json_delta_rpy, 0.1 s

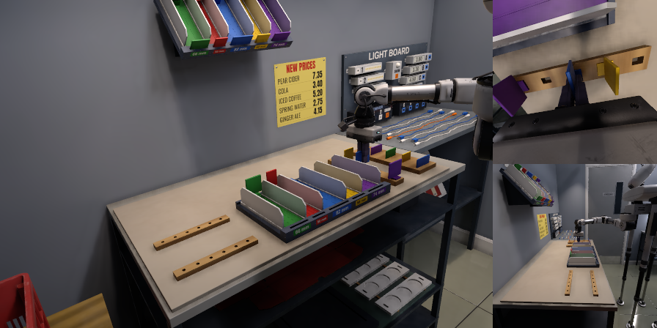R 694 -144 60, 0 0 -100, 100 1 0, 4. Base. Camera -8 740 484, 81 -47 -36, -53 -84 -9

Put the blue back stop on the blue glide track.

{"arm": {"position": {"x": 0.6, "y": 5.9, "z": 17.2}, "grip": 0.00}}
